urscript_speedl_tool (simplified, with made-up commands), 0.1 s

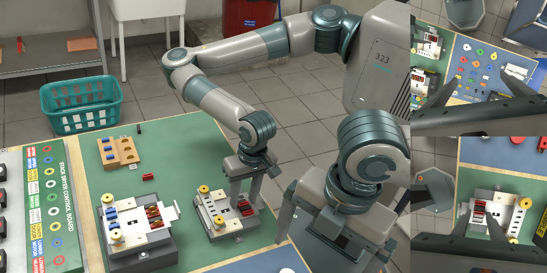R 147 805 656, 0 100 0, -93 0 -37, 46. L 214 551 327, 0 100 0, 74 0 -67, 128. Base. Camera 845, 4 66 75, 100 -5 0

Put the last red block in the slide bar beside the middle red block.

right: speedl(in_tool([-0.080, 0.101, -0.173, 0.00, 0.00, 0.00]), a=5)
right: rq_move(164)
left: speedl(in_tool([0.000, 0.000, 0.000, 0.00, 0.00, 0.00]), a=5)
left: rq_move(0)
set_base([0.000, 0.000, 0.00])
